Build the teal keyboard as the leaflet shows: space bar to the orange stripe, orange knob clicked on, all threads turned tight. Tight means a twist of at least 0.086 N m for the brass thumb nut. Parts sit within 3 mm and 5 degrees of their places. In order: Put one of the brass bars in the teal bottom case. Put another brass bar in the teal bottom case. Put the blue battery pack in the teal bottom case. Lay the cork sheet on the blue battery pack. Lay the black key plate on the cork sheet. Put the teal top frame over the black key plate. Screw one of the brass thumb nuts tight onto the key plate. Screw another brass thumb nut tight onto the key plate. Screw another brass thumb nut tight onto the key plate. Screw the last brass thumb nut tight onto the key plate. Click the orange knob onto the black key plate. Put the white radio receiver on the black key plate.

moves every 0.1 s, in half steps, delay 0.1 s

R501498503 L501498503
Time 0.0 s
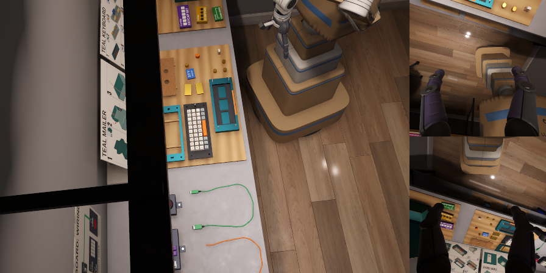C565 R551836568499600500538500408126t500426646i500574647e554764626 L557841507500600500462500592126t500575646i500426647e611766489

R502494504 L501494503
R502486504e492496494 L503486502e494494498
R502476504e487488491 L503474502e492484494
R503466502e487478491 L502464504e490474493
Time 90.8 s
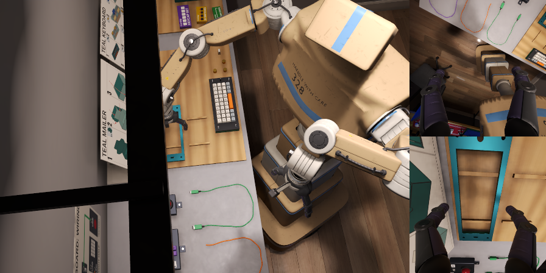C565 R449894439500600500600500510111t500436646i500564647e481795472 L549790339500600500445500583126t500575646i500426647e602720327

R503506502
R504506501
R504506501
R504506501
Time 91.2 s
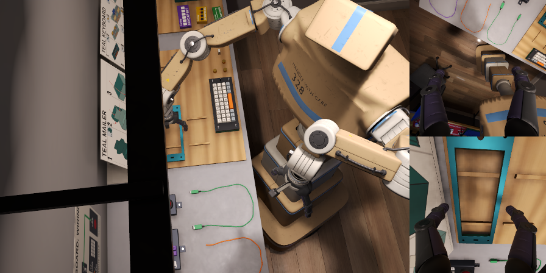C565 R449896439500600500600500510111t500436646i500564647e482796471 L549790339500600500445500583126t500575646i500426647e602720327

R503508502
R503508502
R503506502
R503506502
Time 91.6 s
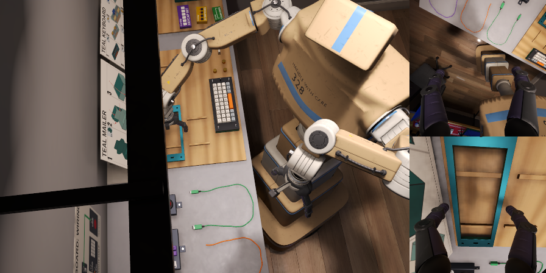C565 R449899439500600500600500510111t500436646i500564647e483798469 L549790339500600500445500583126t500575646i500426647e602720327

R504506501
R504502501
hold
hold
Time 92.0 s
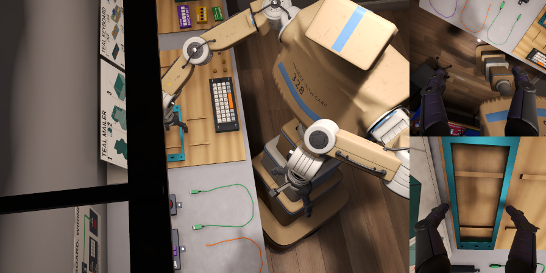C565 R449901439500600500600500510111t500436646i500564647e484800468 L549790339500600500445500583126t500575646i500426647e602720327

Rt500507500i500496500
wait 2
Ri500496500
Ri500496500
Rt500496500i500496500
Ri500496500
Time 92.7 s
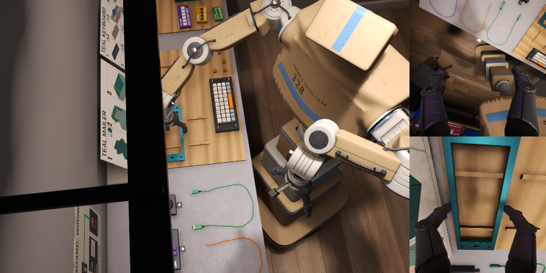C565 R449901439500600500600500510099t500442646i500558647e484800468 L549790339500600500445500583126t500575646i500426647e602720327

Ri500496500
Rt500506501i500494501
Rt500515501i500482501
Rt500523500i500471499
Rt500522500i500468498
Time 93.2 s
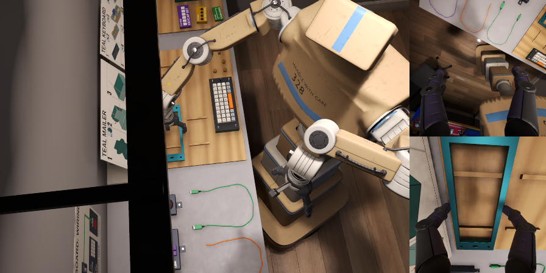C565 R449901439500600500600500510095t500443647i500554647e484800468 L549790339500600500445500583126t500575646i500426647e602720327

Rt500523499i500467497
hold
hold
Ri500466497
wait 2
R504484501
R504468501
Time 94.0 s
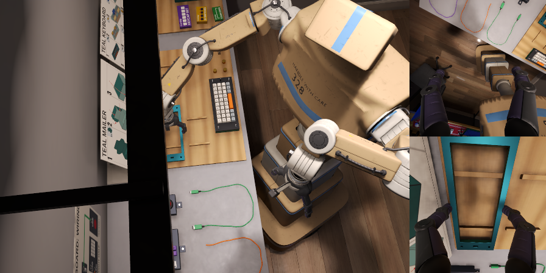C565 R449901439500600500600500510094t500444646i500554647e484800468 L549790339500600500445500583126t500575646i500426647e602720327

R503448502
R508434506
R532438517
R558450532
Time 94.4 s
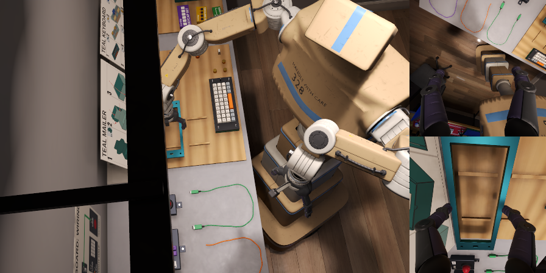C565 R450890440499600500600501510093t500444646i500554647e480793475 L548790339500600500445500583126t500575646i500426647e602720327

R576468545e492480579
R588486553e500490575
R592496553e505498567
R592498553
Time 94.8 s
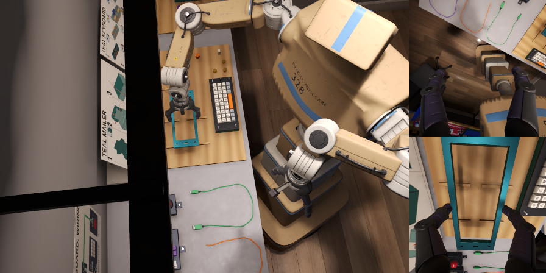C565 R467885450499600500600501510093t500444646i500554647e479789493 L549790339500600500445500583126t500575646i500426647e602720327

R592498553
R592498553
R592498553
R592498553
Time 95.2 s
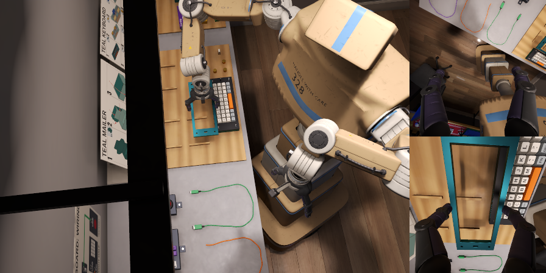C565 R486885461499600500600501510093t500444646i500554647e481789507 L548790339500600500445500583126t500575646i500426647e602720327

R589502551
R580506545
R556520531
R526530515
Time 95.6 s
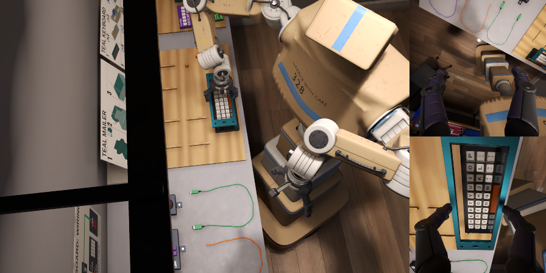C565 R504887472500600500600500509093t500444646i500554647e485792515 L549790339500600500445500583126t500575646i500426647e602720327

R509520504
R504504501
hold
hold
hold
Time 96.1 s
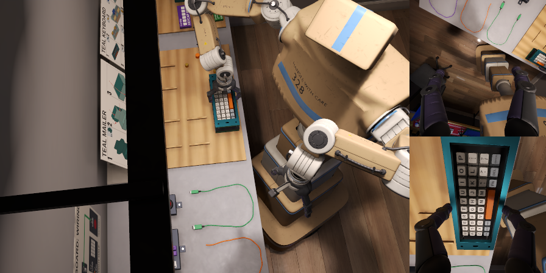C565 R506891473500600500600500509093t500444646i500554647e487795516 L548790339500600500445500583126t500575646i500426647e602720327

hold
R501496498
hold
R501496498
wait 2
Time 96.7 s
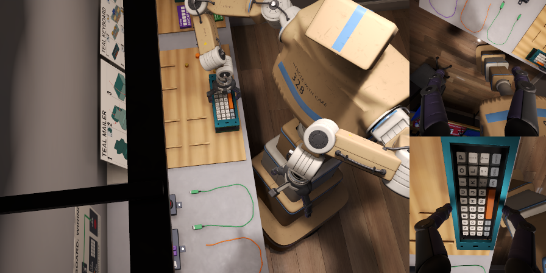C565 R505891472500600500600500509094t500444646i500554647e486795516 L548790339500600500445500583126t500575646i500426647e602720327

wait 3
R504500498
R504502498502498501500
R502504497
R501506498501498498500
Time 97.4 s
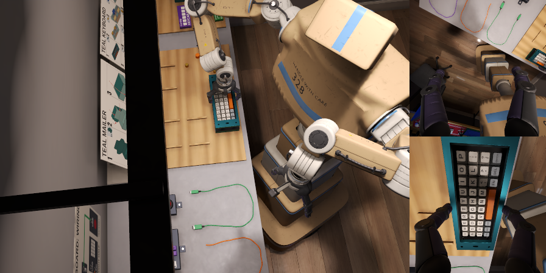C565 R506892472500600500599500510094t500444646i500554647e486795515 L548790339500600500445500583126t500575646i500426647e602720327

R503506499
R503506499
R503506499
R503496499
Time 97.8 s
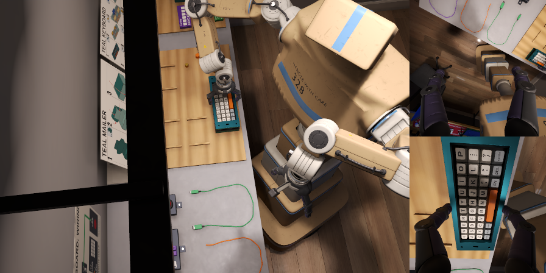C565 R506894472501600501599499511094t500444646i500554647e486797514 L548790339500600500445500583126t500575646i500426647e602720327

hold
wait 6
R502498501
R502500501
hold
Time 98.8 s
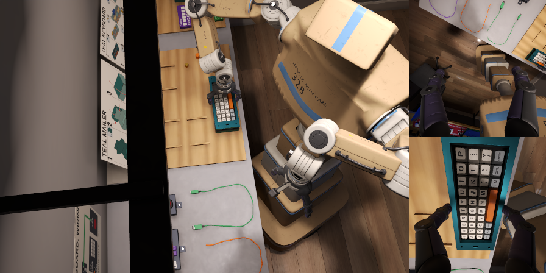C565 R505894472501600501599499511094t500444646i500554647e486797515 L549790339500600500445500583126t500575646i500426647e602720327

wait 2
R502498501
R503496502
hold
R504494498
R503494495
hold
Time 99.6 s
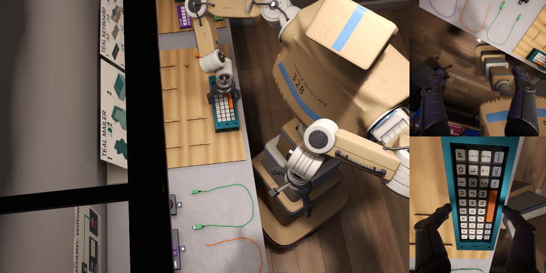C565 R506893472501600501599499511094t500444646i500554647e486797515 L548790339500600500445500583126t500575646i500426647e602720327

R501498498
R503500499
R503500499
R503500499
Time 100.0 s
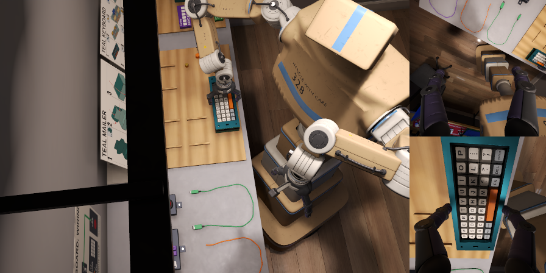C565 R506894472501600501599499511094t500444646i500554647e486797514 L549790339500600500445500583126t500575646i500426647e602720327

R504500501
R502498501
R499496502t500523500i500468497
hold
R502496501
R502494504
